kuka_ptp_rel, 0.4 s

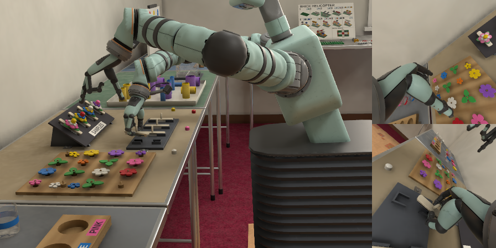R joints 111 28 -79 82 100 -56 26, 565 142 31, 1 0 -100, 35 94 0, 4, tips 14 27 90, 16 50 91, 6 37 53. L joints 113 95 -72 110 107 -96 91, 590 342 192, 0 0 -100, -95 -31 0, 61, tips 13 11 103, 13 -89 104, 5 -36 63. Torso joints 82. Base. Camera 205 1478 453, 15 -95 -28, -99 -14 -4

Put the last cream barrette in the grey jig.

R: PTP_REL {A1 -3.80, A2 -2.23, A3 5.06, A4 -1.98, A5 10.74, A6 -5.29, A7 -21.59}
R: GRIP(0.0)
L: GRIP(60.8)
